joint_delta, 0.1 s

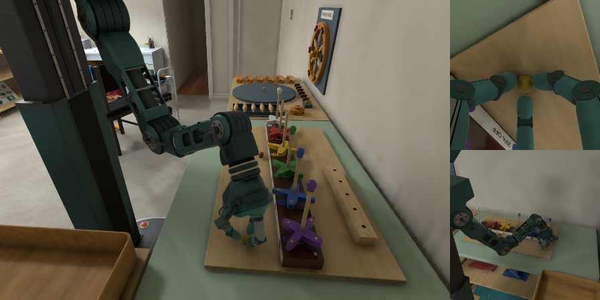R joints 36 29 90 -13 -81 -162, 476 -321 39, 0 0 -100, -54 84 0, 22, tips 0 -19 152, 16 10 152, -17 10 152. Torso joints 619. Base. Camera 476 -694 476, -10 85 -51, 99 11 -1

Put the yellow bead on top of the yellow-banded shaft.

R500495491499514503501t500499500i500500500m499501500 B500500500
